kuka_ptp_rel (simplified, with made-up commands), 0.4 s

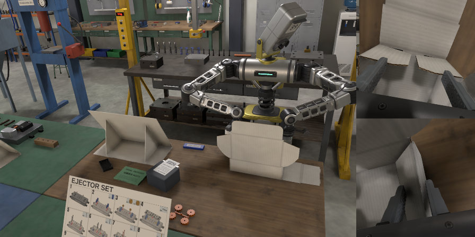R joints 76 34 -101 115 -135 73 -88, 433 -83 63, 43 7 -90, 0 -100 -8, 33. L joints 91 38 -108 104 -93 73 -24, 428 148 89, 1 0 -100, 100 1 1, 92. Torso joints 477. Base. Camera 1689 193 939, -81 -37 -46, -38 92 -8

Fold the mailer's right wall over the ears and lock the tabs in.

R: PTP_REL {A1 0.20, A2 -7.01, A3 -5.74, A4 -2.25, A5 -6.15, A6 11.48, A7 2.04}
R: GRIP(28.3)
L: PTP_REL {A1 0.00, A2 -0.22, A3 0.04, A4 -0.15, A5 0.05, A6 0.06, A7 0.06}
L: GRIP(93.2)
